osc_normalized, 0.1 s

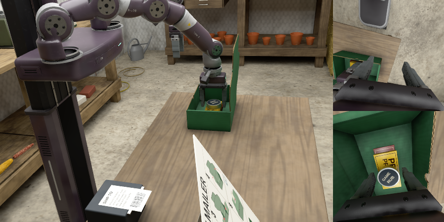R 502 99 54, 1 -1 -100, -100 3 -1, 74. L 339 258 217, 0 0 -100, 0 100 0, 80. Base. Camera 643 -1109 640, -24 86 -45, 97 23 -8

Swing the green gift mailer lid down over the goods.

[-0.011, -0.015, 0.138, 0.000, 0.000, 0.000, -0.57, 0.000, 0.000, 0.000, 0.000, 0.000, 0.000, -0.70, 0.000, 0.000, 0.000]
